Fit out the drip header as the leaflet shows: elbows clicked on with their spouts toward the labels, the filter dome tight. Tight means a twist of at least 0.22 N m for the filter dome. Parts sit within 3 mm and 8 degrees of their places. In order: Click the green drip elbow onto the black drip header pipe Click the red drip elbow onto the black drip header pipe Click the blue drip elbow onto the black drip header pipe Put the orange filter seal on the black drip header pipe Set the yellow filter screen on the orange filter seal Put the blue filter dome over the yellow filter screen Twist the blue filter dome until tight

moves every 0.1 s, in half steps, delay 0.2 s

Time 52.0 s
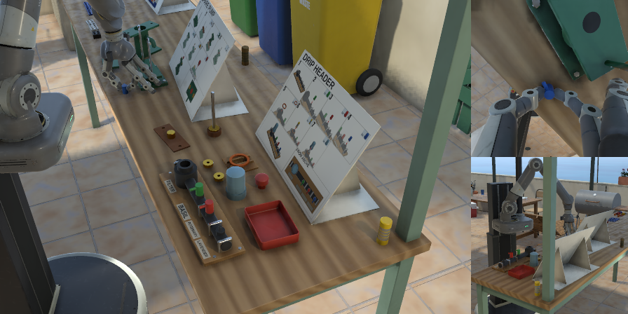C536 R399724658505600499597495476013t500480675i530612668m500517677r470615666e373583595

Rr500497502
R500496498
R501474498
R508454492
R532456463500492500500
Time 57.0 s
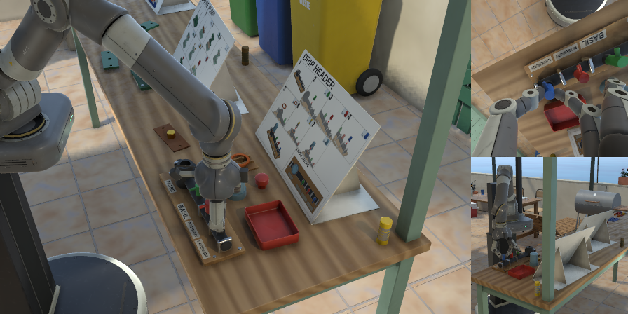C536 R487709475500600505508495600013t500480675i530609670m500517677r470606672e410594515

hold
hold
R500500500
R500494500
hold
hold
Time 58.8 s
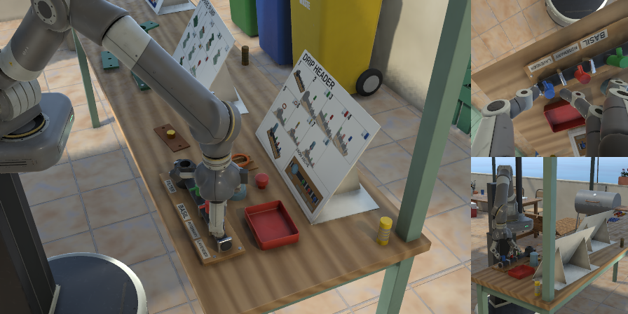C536 R487709475500600505508495600040t500468675i530614666m500531678r470610669e410594515

Ri500505496r500505496
Ri500505496r500505496
Ri500505495
R500496500t500495500i500505496m500505501r500504496
R500474502t500487500i500504496m500513501
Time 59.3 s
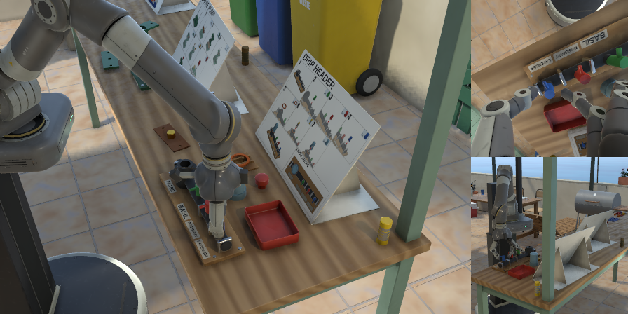C536 R487709475500600505508495600044t500466676i530619662m500532678r470619662e410594515

R503454512500498500500t500481500i500503497m500518501
R506450546500492500500i500505496m500515500
R510458582500486500500i500503497
R514476606499482502500
R515494614499480502500i500504496
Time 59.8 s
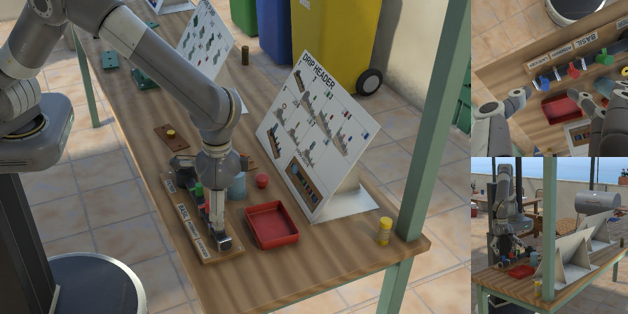C536 R487701479501600505505495600074t500451676i530620661m500548679r470624657e408591518

R515504618500480500500
R515504618500480500500i500505496e504490547
R515502618500480500500
R517504617500480500500i500504496
R517504615500480500500i500501499
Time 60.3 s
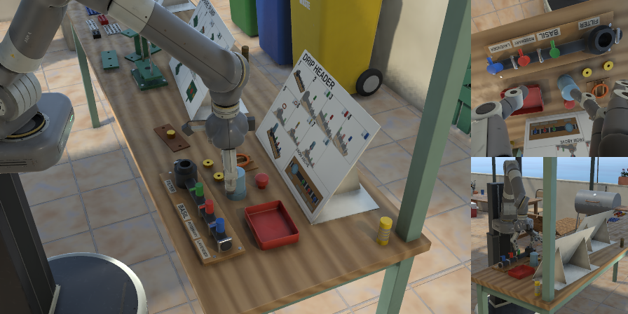C536 R491699510499600504487496599081t500447676i530621660m500551678r470624657e406586530

R515504618500480500500
R514506618500480498500
R514510610500480498500
R510530580500486500500
R507552544500492500500
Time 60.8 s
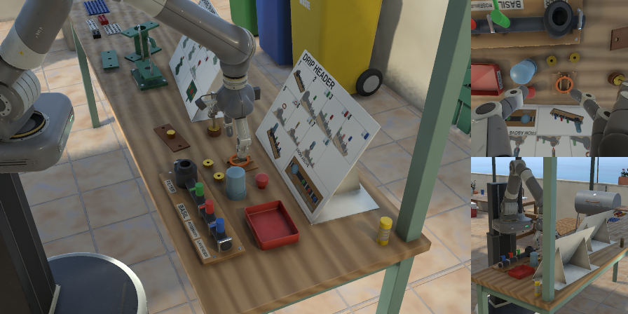C536 R496700540499600503470497595082t500447676i530625657m500551678r470624657e409586541

R504558517
R501548504
R498528500
hold
hold
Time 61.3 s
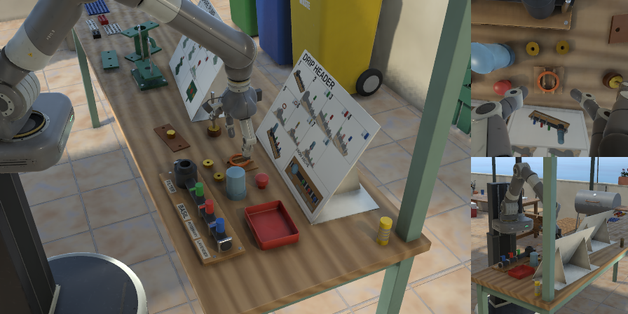C536 R498712555499600502461498592082t500447676i530624657m500551678r470624657e415591544

hold
hold
R500524500
R500546500
R500554502
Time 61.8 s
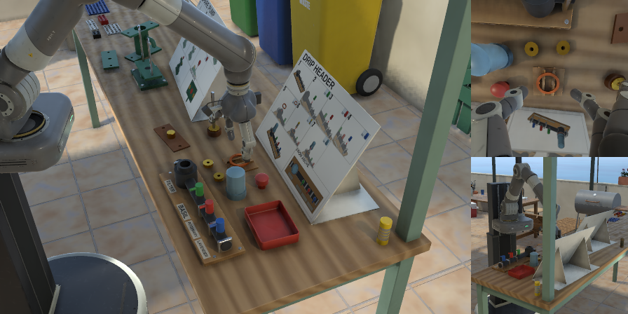C536 R498713555499600502461498592082t500447676i530624657m500551678r470624657e415591544

R500544502
R498526500
hold
hold
Rt500504500m500496500
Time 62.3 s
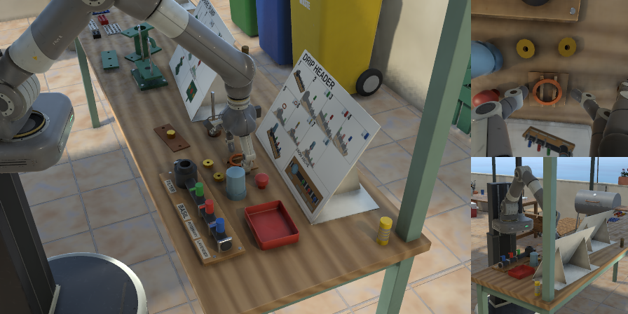C536 R498725555499600502461498592082t500447676i530624657m500551678r470624657e420595544

Rt500512500m500488500
hold
Rt500512500m500488500
Rt500512500m500489500
Rt500506499i500498501m500491498r500498502
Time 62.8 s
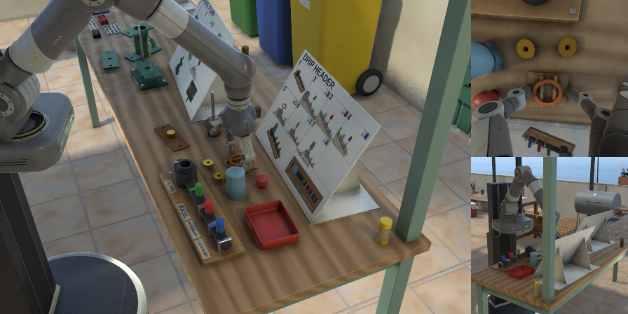C536 R498725555499600502461498592066t500454676i530624657m500543678r470624657e420595544

Rt500514497i500495504m500479495r500494505
Rt500520494i500493506m500467489r500493506
Rt500522494i500492506m500465488r500492506
Ri500492506r500492506
Ri500492506r500492506
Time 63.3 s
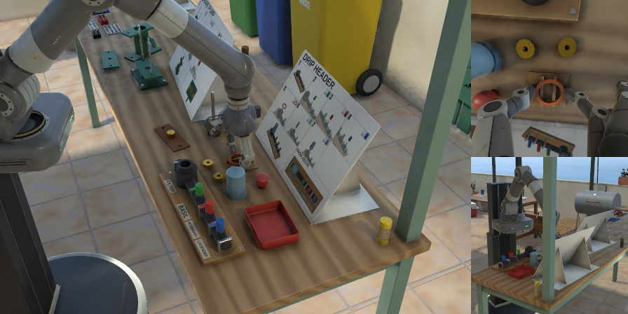C536 R497725555499600502461498592053t500461676i530620660m500537678r470620661e420595544

Ri500492505r500492505
Ri500492505r500492505
R501496498t500520494i500492505m500468489r500492505
R500476498t500517495i500492505m500472491r500492505
R497450495500502500500t500515496i500492505m500475493r500492505
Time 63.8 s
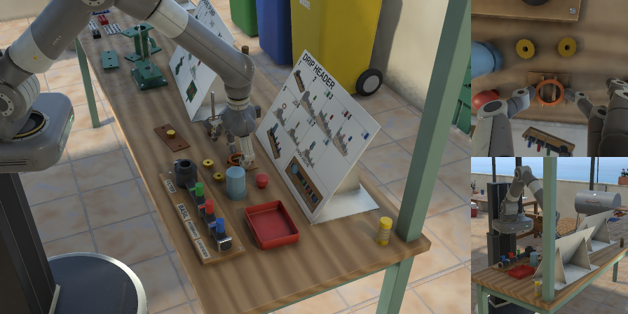C536 R497725555499600502461498592053t500461676i530608669m500537678r470608669e420595544

R476426486500514500500t500512497i500493504m500480495r500492504
R454422473500528500500t500511497m500482495
R431438456500544500500t500511498i500498501m500483496
R412460444500556502500t500510498m500484496r500497501
R406470439500560502500
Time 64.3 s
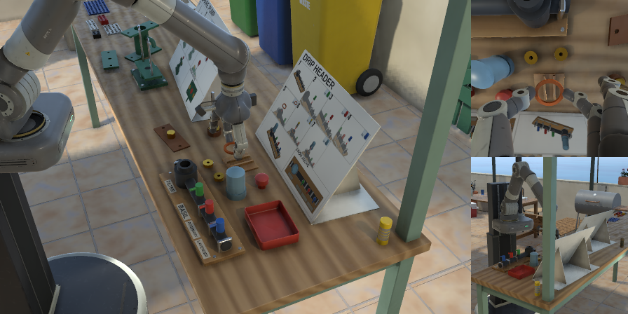C536 R494713553500600502468498595050t500461676i530598675m500535678r470598675e410587544

R406472439500560502500i500499500m500485496
R412476446500554502500t500510498
R426486453500546502500
R455512470500528502500t500509498i500498500m500486497
R482534488499512502500
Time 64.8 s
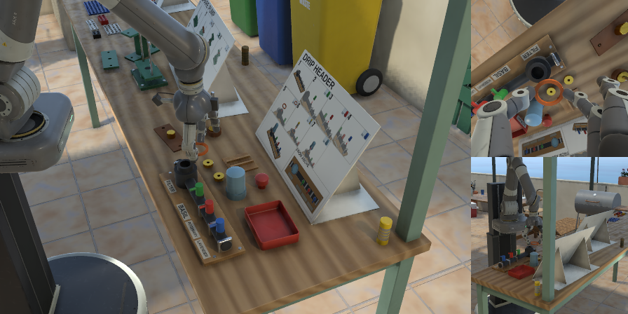C536 R468701536502600502524497597051t500461676i530596676m500535678r470594676e387574543

R498530499
hold
hold
hold
hold
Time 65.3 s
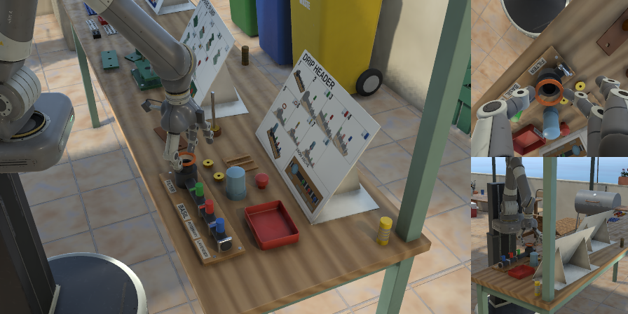C536 R462706532501600502538498593051t500461676i530594676m500535678r470594676e386574543

R500512500
R498522500501500498500
R498522500
R498518500
R498518500
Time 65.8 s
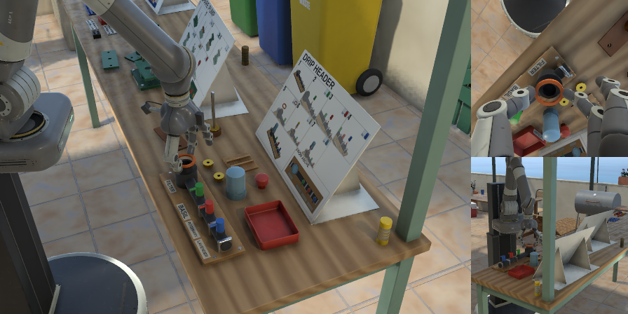C536 R462708533502600502537497593051t500461676i530594676m500535678r470594676e387574542

R500516500
R500510500
R500502500
hold
hold
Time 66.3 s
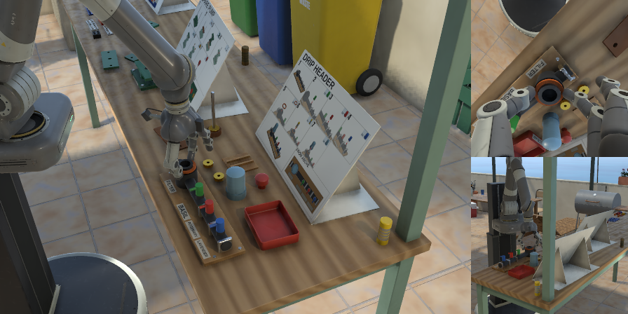C536 R462713533502600502537497593051t500461676i530594676m500535678r470594676e389575542

Rt500507499m500489498
Rt500502500m500496500
Rt500499500m500501500
Rt500498500m500502500
Rt500497500m500503500
Rt500496500m500504500
Rt500487500i500514493m500513500r500514492
Ri500520489m500513500r500520489
Rm500510500r500522487
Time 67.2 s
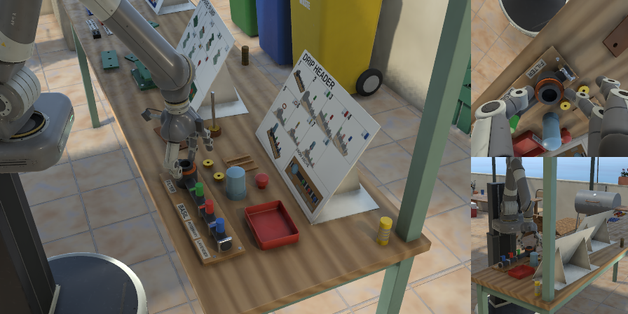C536 R462713533502600502537497593059t500457676i530594676m500540678r470594676e389575542

Ri500518488r500514491
Ri500511492r500512491
Ri500509493
Ri500504496r500506495
Ri500503497
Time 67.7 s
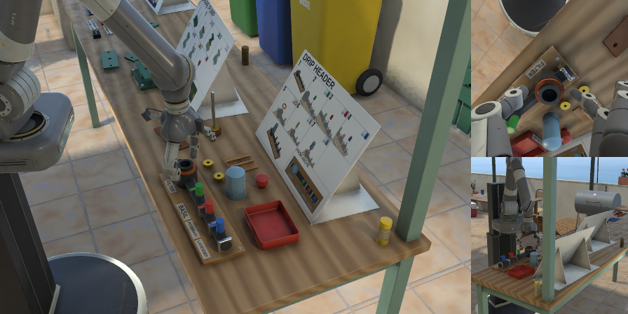C536 R462713533502600502537497593081t500447676i530621660m500551678r470620661e389575542

hold
hold
R500476498
R505452495500504502500
R524444481504520507500
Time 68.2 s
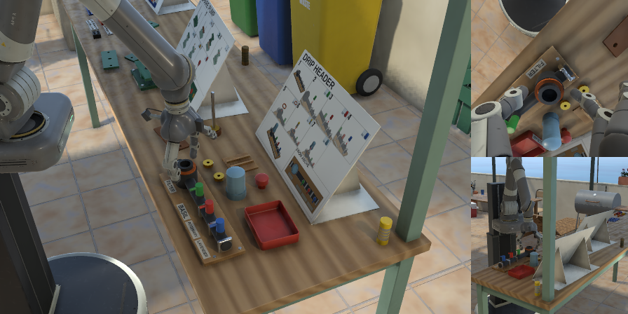C536 R462712533502600502537497593082t500446676i530624657m500551678r470624657e389575542

R549452465507538513500t500504500m500496500
R568470452510550516500t500512500m500488500
R574484444513558517500t500512500
R575492440517562516500t500512500m500489500e587550470
R577494439518562514500t500503499i500499501m500496499r500499501
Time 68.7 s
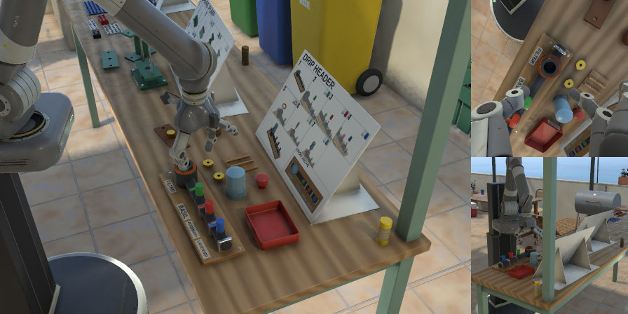C536 R473700524495599509564497577070t500452676i530624657m500545678r470624657e393577540

R580494442519560512500t500503500i500501500m500497500r500500499
R583496444520560507500t500502499i500500501m500496499r500499500
R589500444522560505500t500506499i500495504m500490498r500496504
R596502447523562502500t500501500i500499501m500498500r500501499
R600504448522562498500t500505500i500499501m500494499r500498502
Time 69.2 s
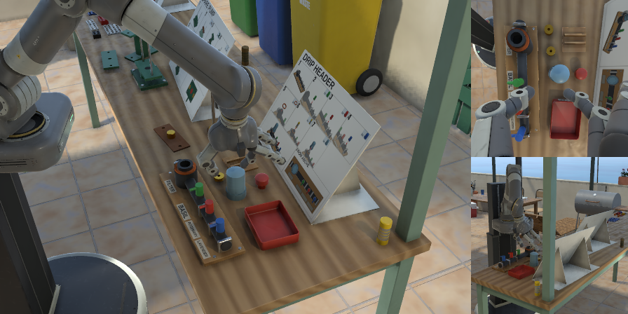C536 R495698509494595530596497528054t500460675i530625656m500536678r470623658e415593529

R603504449522562497500t500499501i500505496m500505501r500501499
R603504451521562495500i500504496m500504501r500505496
R604504453522562490500r500505496
R603504451519562487500t500499500i500503497r500504496
R603504451519562485500i500503497r500501499
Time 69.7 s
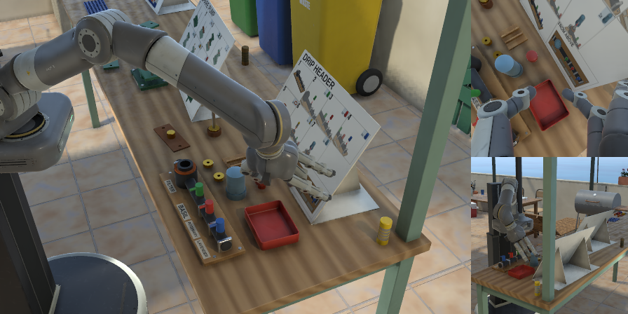C536 R523698496517587547595498470050t500462676i530622659m500535678r470623659e428614515

R604504453518562481500r500501498
R604504453515564480500r500503497
R604502455513564478500
R604502455511564479500i500503497r500505496
R606504454509564477500
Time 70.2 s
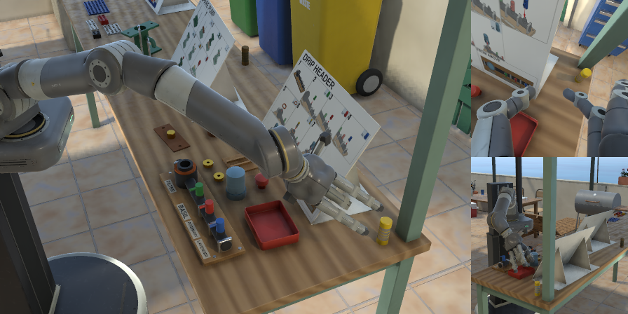C536 R552699483553574540563497422052t500461676i530621661m500537678r470621660e433628508

R604504461504564476500r500503497
R587498484502556477500i500503497
R564498508499544482500
R535516516499528488500i500503497
R513534511i500503497
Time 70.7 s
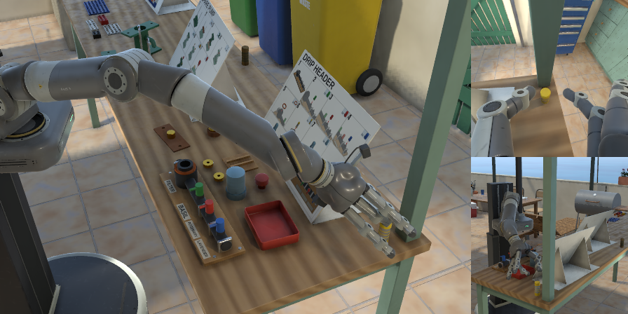C536 R578699474579560510514497401052t500461676i530619662m500537678r470625657e438635513

R503528503i500503497
R500510500498502499500i500503497
Ri500504496
hold
R500500500i500506495
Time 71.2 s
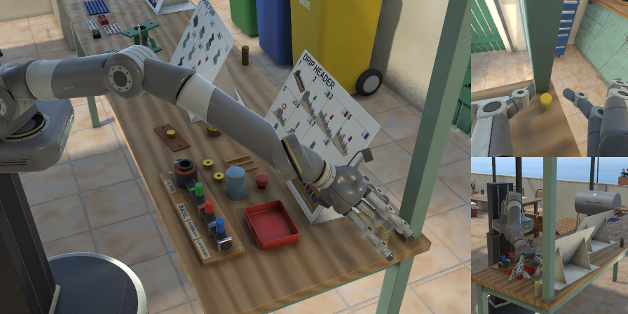C536 R581704476582557502505495400052t500461676i530616665m500537678r470625656e440636516

hold
hold
Ri500505496
R500508500i500505496
R502522501i500505496
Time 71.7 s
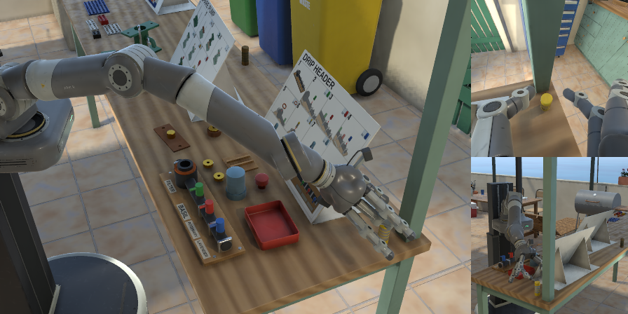C536 R581704476582557502505495400052t500461676i530618663m500537678r470625656e440635517

R505534503i500505496
R502538501
R500534500
R500530500i500502498
R500522500
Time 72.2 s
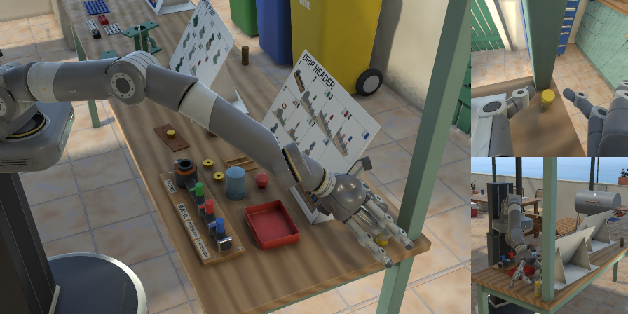C536 R582712477582558502505495400052t500461676i530623658m500537678r470625656e441639516

R500510500
hold
hold
R500500500t500508500i500502498m500491500
Rt500512500m500488500
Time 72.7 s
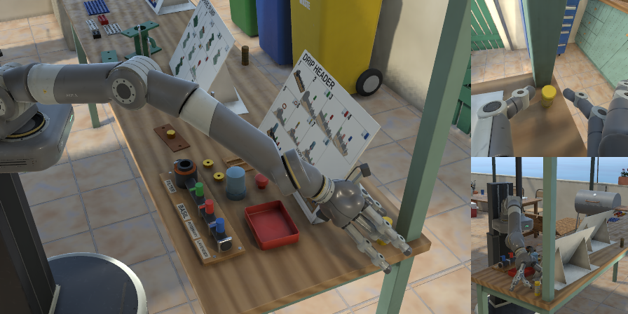C536 R582715477582557502505495400052t500461676i530623659m500537678r470625656e441642515

Rt500512500m500488500
Rt500512500m500488500
Rt500510500m500495500
Rt500505500m500495500
Rt500503499i500502498m500493498r500499501
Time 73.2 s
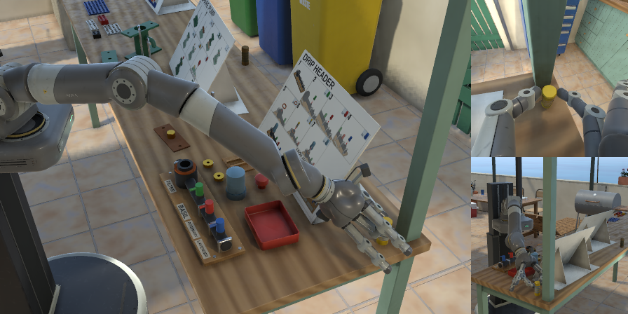C536 R582715477582557502505495400025t500474676i530622659m500523678r470625656e441642515

Rt500509496i500499501m500480492r500494506
Rt500517493i500495504m500470486r500493506
Ri500492506m500472488r500493506
Rt500518493i500491507m500472488r500492506
Rt500519493i500492506m500471488r500492506
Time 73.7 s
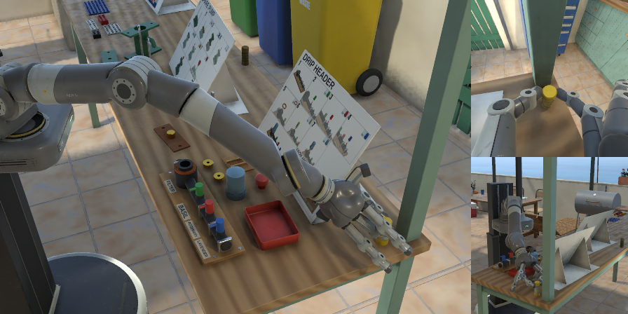C536 R582715477582557502505495400021t500476676i530619662m500520677r470620661e441642515

Ri500492505r500492506
Ri500494504r500492505
Ri500495503m500472488r500492505
R498488500t500518493i500494503m500473488r500492505e500492508
R498466500i500496502r500492504
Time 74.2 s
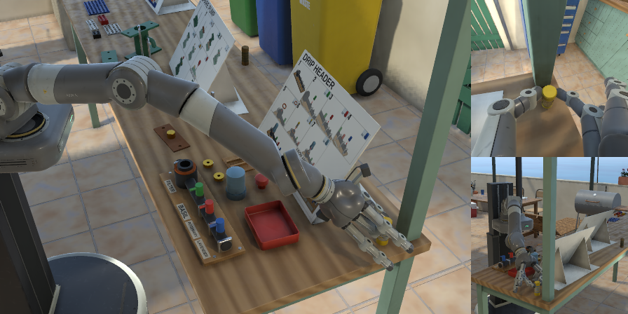C536 R582715477582557502505495400021t500476676i530607670m500520678r470608669e441642515

R480446503500496500500i500496502r500494503
R447440509500490500500i500495502m500474489
R417448513502484500500t500517493r500496502
R400464519500480502500
R393480525500478502500i500496502r500496502
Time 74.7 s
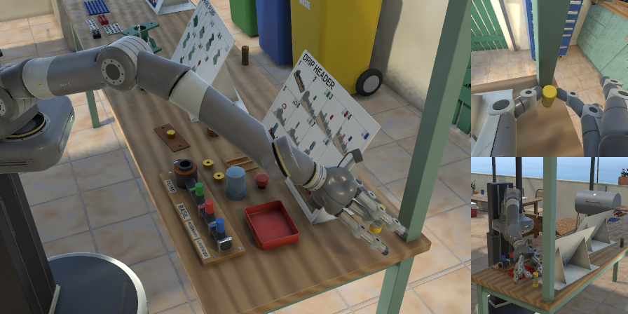C536 R574704478582557505510495401021t500476676i530600674m500520678r470599674e437630515

R390484532502476501500
R391484536502476501500e437432489
R395482541500476502500
R397484549500474502500
R399484550502474501500
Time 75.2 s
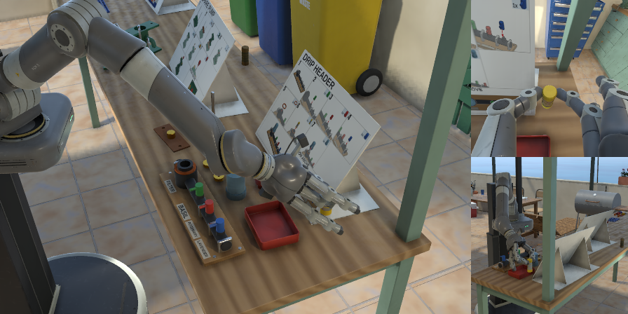C536 R545698486580557521529495404021t500476675i530595676m500520678r470595676e418605508

R399486550502476501500
R400486552502476501500
R400484554502474501500
R402484552500474502500
R401486550501476504500
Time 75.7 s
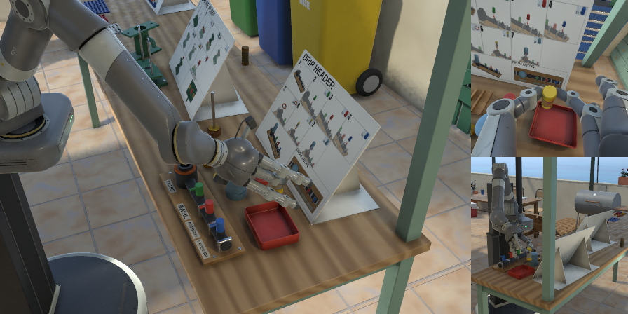C536 R517693501574557537548494413021t500476675i530595677m500520678r470595676e402591510

R400484552503476503500
R400484554502474501500
R400486552500474502500
R402490554500476502500
R400492554502478501500
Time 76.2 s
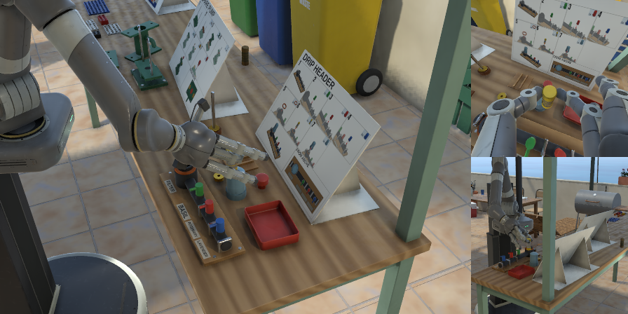C536 R490689515564557552566494425021t500476675i530595677m500520678r470595676e387580516

R402496554502478501500
R408502550502478501500
R429516539502484501500
R464536520500492502500
R489538507
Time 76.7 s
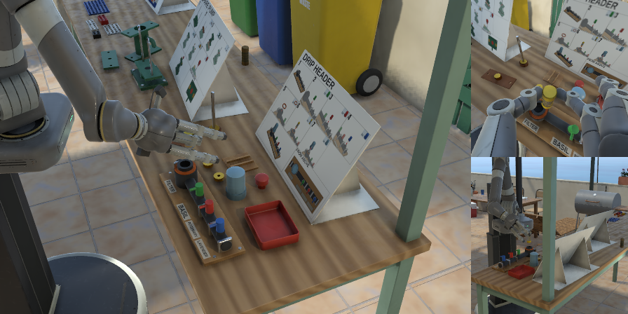C536 R464688529554557562578494438021t500476675i530595677m500520678r470595676e375574524

hold
hold
R499500502500498500500
R500500500
hold
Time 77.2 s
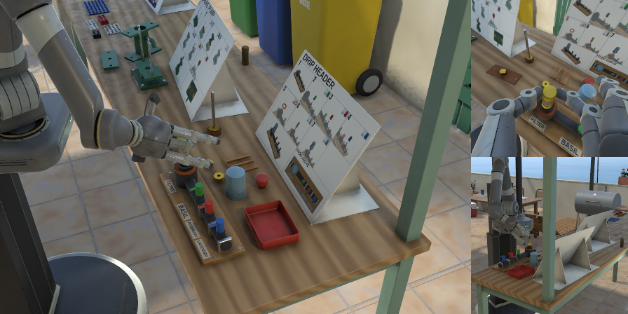C536 R461693531552557564580495440021t500476675i530595677m500520678r470595676e377575522

hold
R501510504
R503522505
R503524503
R500522500
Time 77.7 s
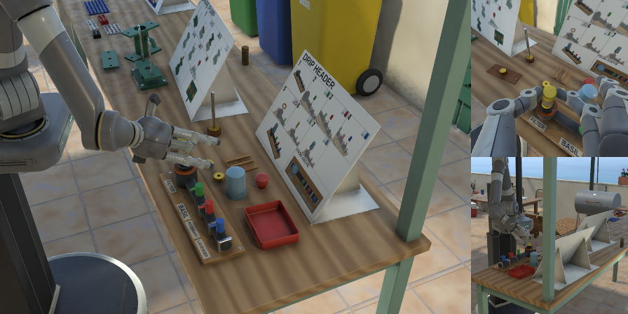C536 R461695531551557564580495440021t500476675i530595677m500520678r470595676e378575521

R498520500498500500500
R500520500
R500512500
R500504500
hold
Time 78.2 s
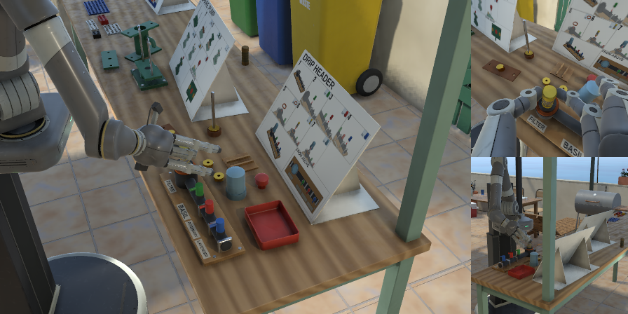C536 R461701532551558564580495440021t500476675i530595677m500520678r470595676e381578518

Rt500518493m500473488r500499500
Rt500514495m500479492
Rt500505499m500493498r500501500
Rt500499500m500501500r500501500
Rt500498500m500502500
Rt500497500m500503500
Rt500496500m500503500
Rt500486500i500515492m500513500r500514492
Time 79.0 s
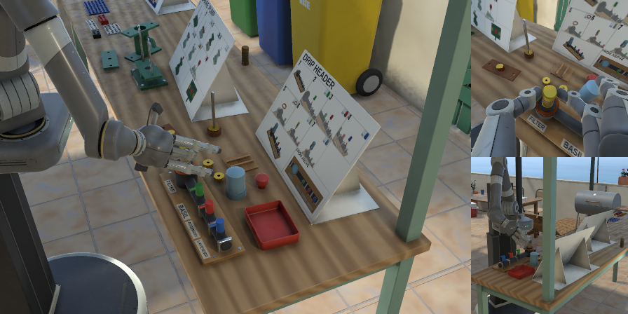C536 R461701531551558564580495440025t500474676i530595677m500523678r470596676e381578517

Rt500488500i500519489r500521487
Ri500519489r500520487
Ri500516489r500516489
Ri500512490r500511492
Ri500508493r500507494
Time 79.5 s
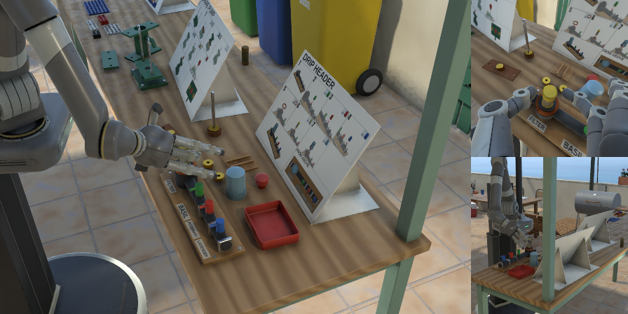C536 R461701532551558564580495440050t500462676i530613666m500535678r470615665e382578517

Ri500505495r500503497
Rr500502498
hold
hold
R500474500t500492500i500501500m500509500
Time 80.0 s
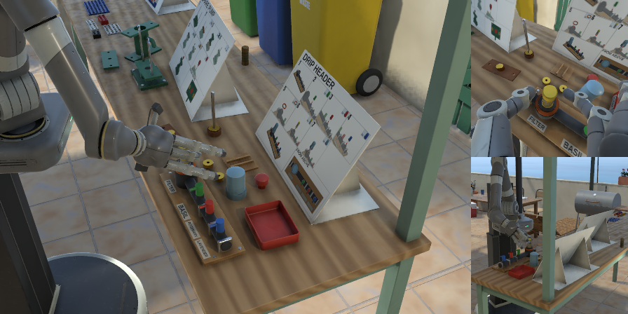C536 R461701532551558564580495440052t500461676i530624657m500536678r470624657e382578517

R506450499497502503500t500489500m500511500
R522450497485512514500
R540460494475520523500
R548472492473522525500
R547488490473520525500
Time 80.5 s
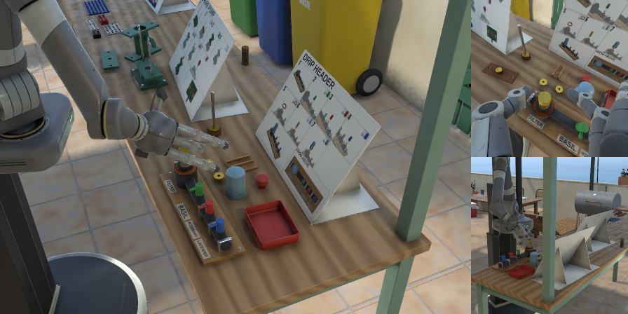C536 R463693531551563559578496437069t500453676i530625656m500545678r470624657e376574526

R545496489475520525500
R545498491475520525500e517500527
R546498493475520525500e531504523
R549500492476522529500
R549502490476522529500
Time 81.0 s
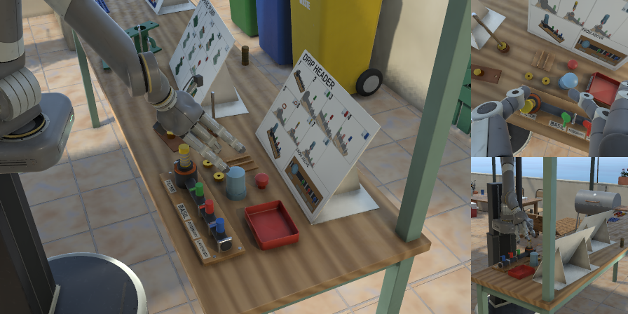C536 R476690527540587530564497423073t500451676i530625657m500547678r470624657e375571536

R553502489475522533500
R561502489475526539500
R559516487477526539500
R545540489483520531500
R525554492490512519500
